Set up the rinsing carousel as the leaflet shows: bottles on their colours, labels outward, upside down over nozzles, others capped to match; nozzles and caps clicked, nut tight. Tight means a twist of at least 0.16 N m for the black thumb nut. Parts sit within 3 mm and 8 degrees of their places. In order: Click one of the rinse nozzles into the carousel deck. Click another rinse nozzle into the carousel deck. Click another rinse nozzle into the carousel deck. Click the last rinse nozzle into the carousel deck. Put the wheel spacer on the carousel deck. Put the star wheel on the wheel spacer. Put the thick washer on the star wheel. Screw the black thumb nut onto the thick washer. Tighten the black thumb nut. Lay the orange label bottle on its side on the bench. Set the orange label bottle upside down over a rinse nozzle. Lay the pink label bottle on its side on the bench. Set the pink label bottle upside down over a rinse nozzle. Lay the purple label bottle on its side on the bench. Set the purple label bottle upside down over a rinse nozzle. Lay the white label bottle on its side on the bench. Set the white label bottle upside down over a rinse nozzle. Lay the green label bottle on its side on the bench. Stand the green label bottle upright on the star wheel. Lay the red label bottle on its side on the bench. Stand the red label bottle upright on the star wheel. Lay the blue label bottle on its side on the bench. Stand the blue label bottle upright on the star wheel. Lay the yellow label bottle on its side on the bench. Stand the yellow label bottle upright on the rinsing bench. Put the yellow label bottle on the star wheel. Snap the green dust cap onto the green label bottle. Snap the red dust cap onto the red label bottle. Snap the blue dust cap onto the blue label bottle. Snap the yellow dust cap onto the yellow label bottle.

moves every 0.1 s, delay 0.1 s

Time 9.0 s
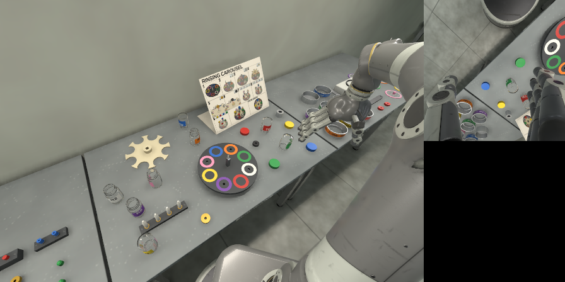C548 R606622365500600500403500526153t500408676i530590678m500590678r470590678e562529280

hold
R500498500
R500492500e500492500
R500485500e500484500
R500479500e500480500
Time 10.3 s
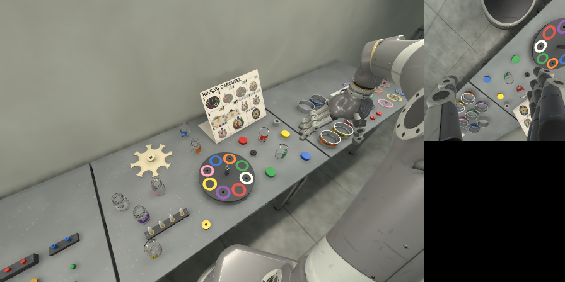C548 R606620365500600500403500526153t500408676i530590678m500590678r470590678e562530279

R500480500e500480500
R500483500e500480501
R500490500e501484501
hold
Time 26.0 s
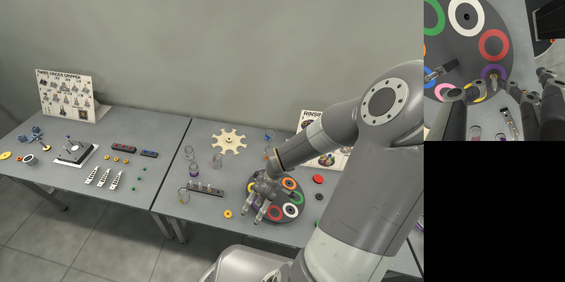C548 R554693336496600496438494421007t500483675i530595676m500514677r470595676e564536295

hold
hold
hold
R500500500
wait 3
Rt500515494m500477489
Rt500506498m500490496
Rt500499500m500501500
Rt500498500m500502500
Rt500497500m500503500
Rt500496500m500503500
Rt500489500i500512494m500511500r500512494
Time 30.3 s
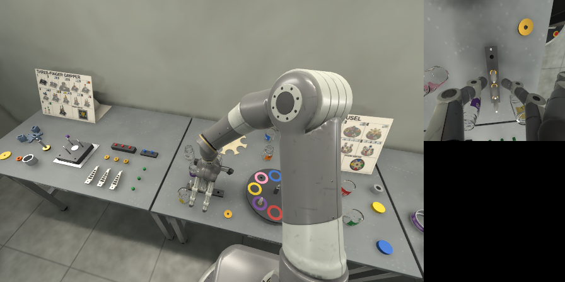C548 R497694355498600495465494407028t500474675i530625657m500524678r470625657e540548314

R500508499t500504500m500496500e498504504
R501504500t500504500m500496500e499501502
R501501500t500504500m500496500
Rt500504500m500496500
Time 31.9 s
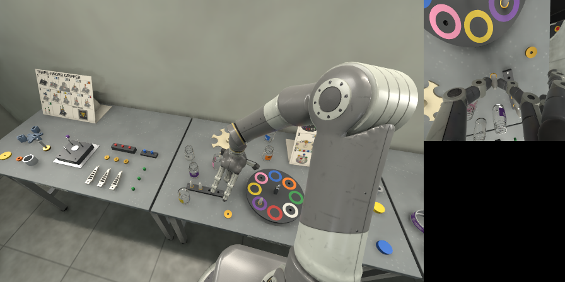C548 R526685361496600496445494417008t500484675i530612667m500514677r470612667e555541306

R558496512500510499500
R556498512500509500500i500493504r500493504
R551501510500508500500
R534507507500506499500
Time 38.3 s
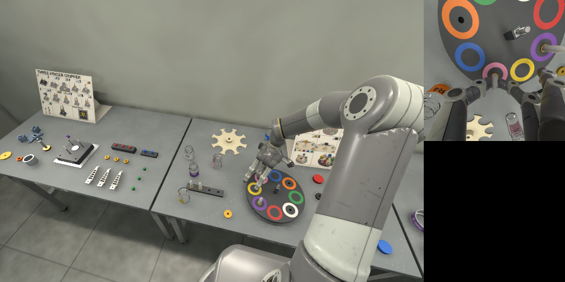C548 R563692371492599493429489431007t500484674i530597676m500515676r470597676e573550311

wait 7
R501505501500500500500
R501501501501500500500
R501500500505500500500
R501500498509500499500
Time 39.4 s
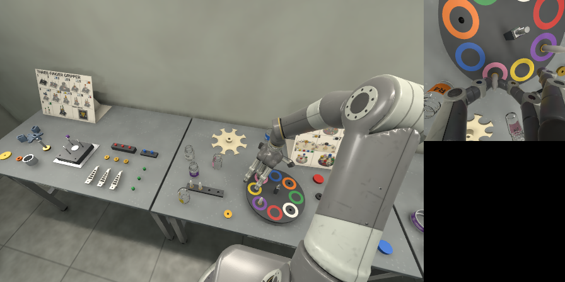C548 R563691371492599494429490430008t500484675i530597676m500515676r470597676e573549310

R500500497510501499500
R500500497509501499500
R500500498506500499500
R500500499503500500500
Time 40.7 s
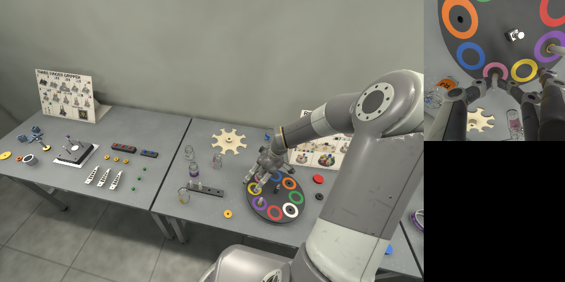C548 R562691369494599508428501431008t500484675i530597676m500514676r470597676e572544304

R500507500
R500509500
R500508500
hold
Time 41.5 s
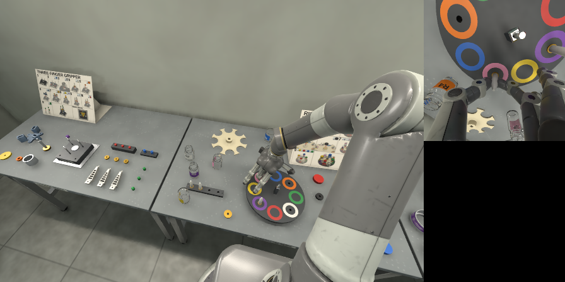C548 R562692369493599508428501431008t500484675i530597676m500515676r470597676e572544305

hold
R500500500
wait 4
Rt500509496m500487495
Rt500501500m500499500
Rt500498500m500501500
Rt500497500m500502500
Rt500496500m500503500
Rt500490500i500508496m500508500r500508496
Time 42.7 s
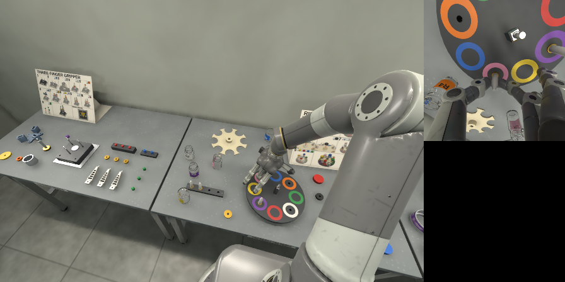C548 R562692369493599508428501430013t500481675i530597676m500517677r470597676e572544304

Ri500516491m500511501r500516491
Ri500521487m500508501r500521487
Rt500496500i500518487m500504501r500518487
Ri500513490r500513490
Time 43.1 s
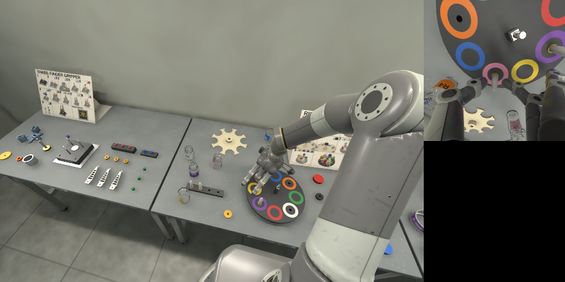C548 R562692369493599508428501430031t500473675i530614666m500527677r470614666e572544304

R500493500500499500500i500505496r500505496
R499481500500497500500i500505496r500505496
R492474499499494499500i500505496r500505496
R481477497498491499500
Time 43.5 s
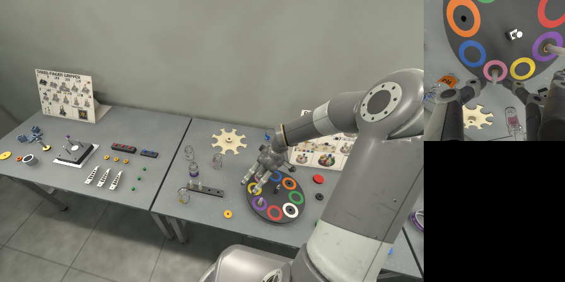C548 R562687369494599508431501428033t500471676i530621660m500527678r470621660e572542302

R465485496498488500500
R450494494498486500500
R442499492497484499500
R438500492497483498500
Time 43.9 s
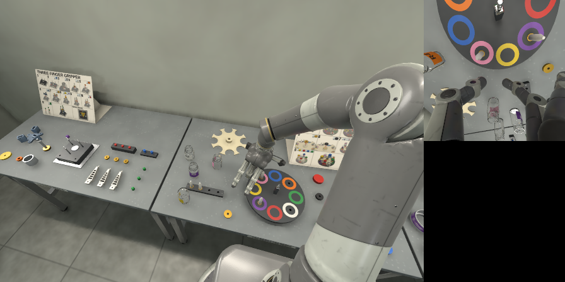C548 R544681367493600504446500416033t500471676i530624657m500527678r470624657e566539299

R439500492498483499500
R439500491498483499500
R440500491498483499500
R439500492498483499500
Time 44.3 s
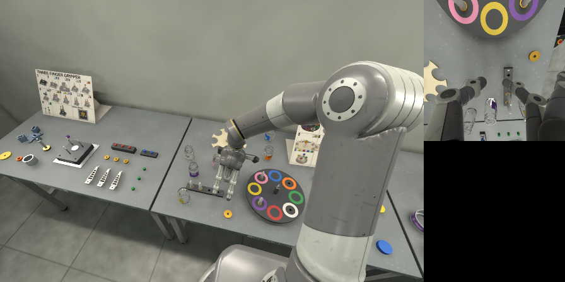C548 R517681363496600499470497405033t500471676i530625657m500527678r470625657e556540304

R441501492498484498500
R442503492498485498500e469511515
R454507494499488499500e474512513
R473512497499492500500e484511512
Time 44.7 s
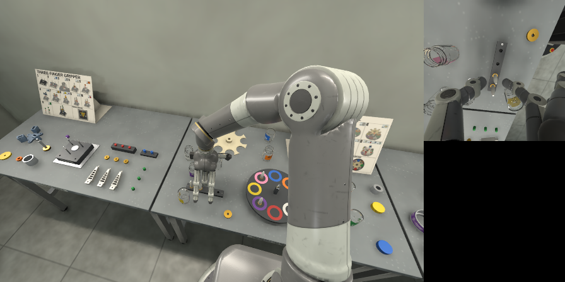C548 R491682359499600495494495400033t500471676i530625657m500527678r470625657e544545311

R489512499e492509509
R496507500500499500500e497504504
hold
R500500499
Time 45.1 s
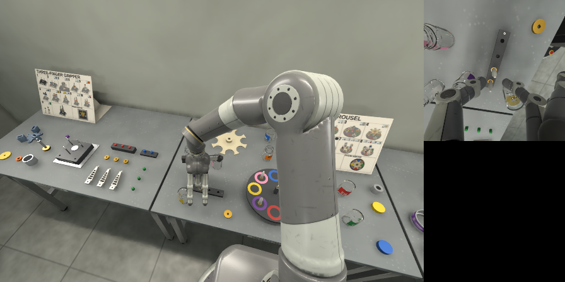C548 R486686359500600494499494400033t500471676i530625657m500527678r470625657e538548315

hold
hold
hold
R501512500t500504500m500496500
R501523500
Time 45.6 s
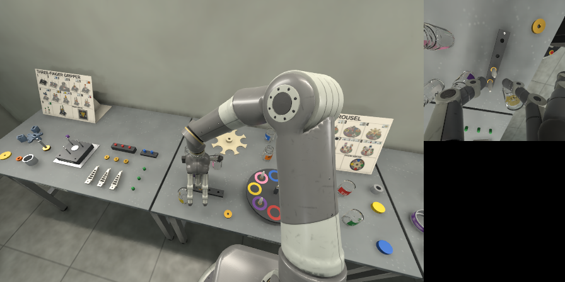C548 R486686359500600494499494400033t500471676i530625657m500527678r470625657e538548315

R500526500t500504500m500496500
R500521499t500504500m500496500
R501514498t500504500m500496500
R500508499t500504500m500496500
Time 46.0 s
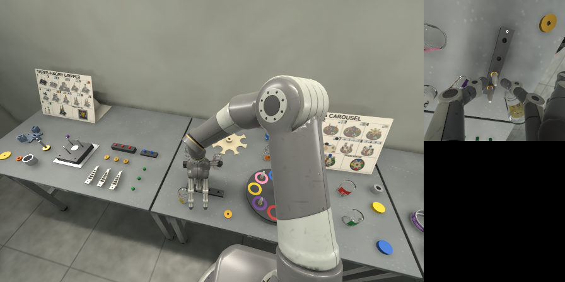C548 R486697359500600494499494400025t500475675i530625657m500523678r470625657e536554320

R500504500t500504500m500496500
Rt500504500m500496500
Rt500504500m500496500
R500497500t500504500m500496500
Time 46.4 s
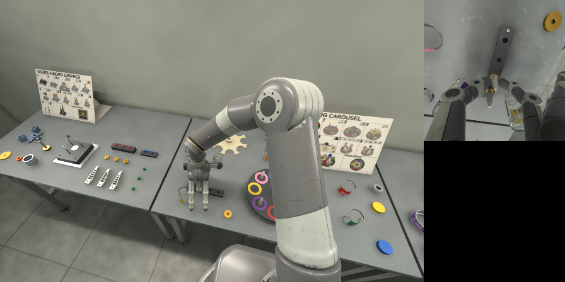C548 R486699358500600494499494400016t500480675i530625657m500518678r470625657e536555321

R502484499500502501500t500504500m500496500
R507469498500506501500t500502499m500495498
R523462493500511500500t500508496i500496504m500485493r500496504
R538462489500514500500t500515493i500493506m500475488r500493506
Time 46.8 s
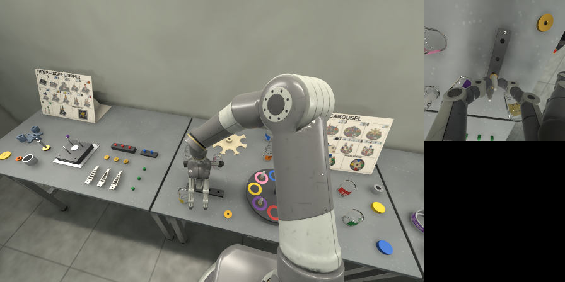C548 R488692358499600494494494400011t500482676i530625657m500516678r470625657e539550317

R548466486500516500500t500517492i500493506m500473487r500493506
R552472484499517500500t500517493i500492506r500492506
R554478484499518500500i500492506r500492506
R557483484499518500500i500492506r500492506
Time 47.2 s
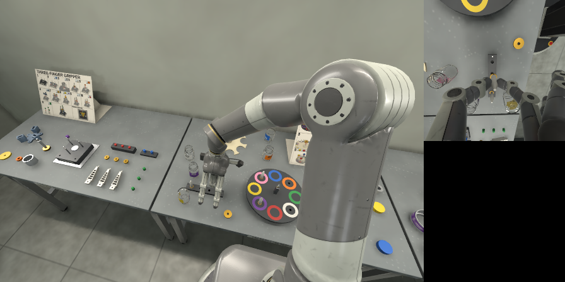C548 R507677352498600496471495404008t500483675i530617663m500514677r470617663e549537300

R559489483499518500500i500492505r500492505
R559494482499519499500i500492505r500492505
R559499482499519499500i500493504r500493504
R559502483499519500500i500492504r500493504
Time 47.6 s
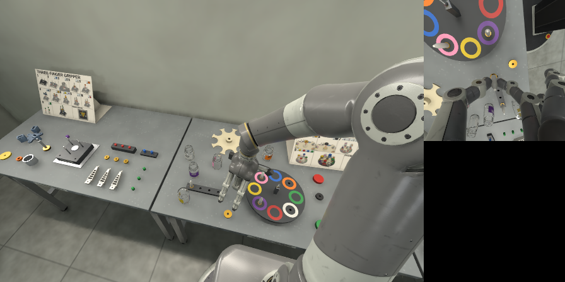C548 R532671345496600496445495417008t500483675i530607670m500514677r470607670e555529284

R559505483499519500500
R558508483499518499500i500494503r500495503
R557512483499518499500i500494503r500496502
R556516483500518499500
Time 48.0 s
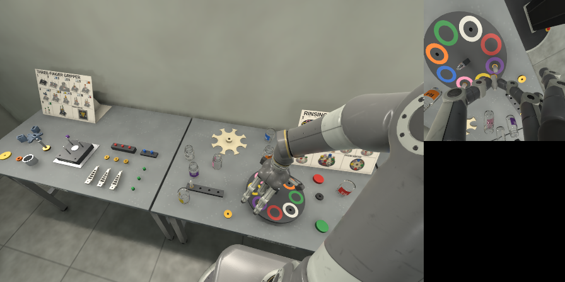C548 R558674337495600497423494436008t500483675i530600674m500514677r470601674e560528277

R554520484500517499500
R549522486500515499500
R533522491500511499500r500498500e518509514
R516519495500506499500
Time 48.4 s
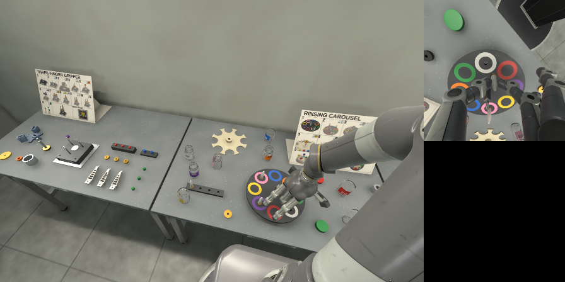C548 R582682330494600498410494458008t500483675i530595676m500514677r470598675e570531279

R505512499r500498501
R502505500
hold
hold
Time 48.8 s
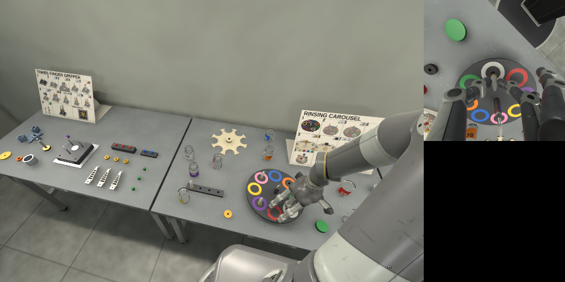C548 R587688328494600498407494463008t500483675i530595676m500514677r470596676e574533283

hold
R501500500500500501500
R502501499501500502500
R502503498
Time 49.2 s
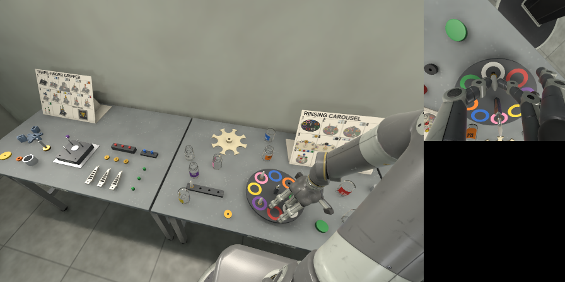C548 R587688328494600498407494463008t500483675i530595676m500514677r470595676e575533283

R501505499
R500505500
R500505500
R500506500
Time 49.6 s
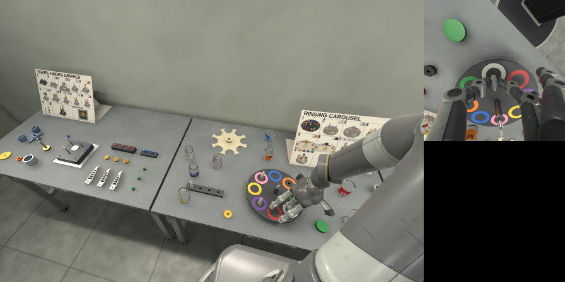C548 R587690328493600499407493463008t500483675i530595676m500514677r470595676e577534284

R500506500
R500507500
R500508500
R500508500
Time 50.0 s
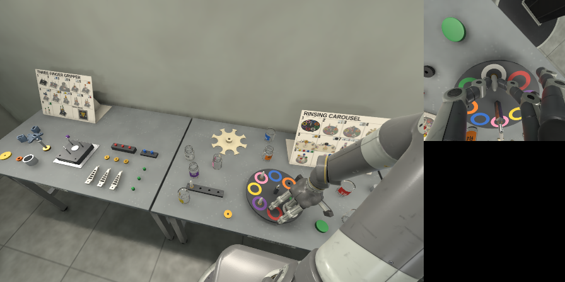C548 R587692328493600499408493463007t500484675i530595676m500514677r470595676e578535285

R500506500
hold
hold
R500500501
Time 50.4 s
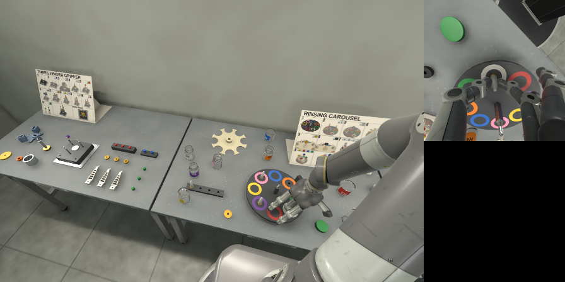C548 R587693328493600499407493463007t500484674i530595676m500514677r470595676e578536286

hold
hold
R501501500
R500500500
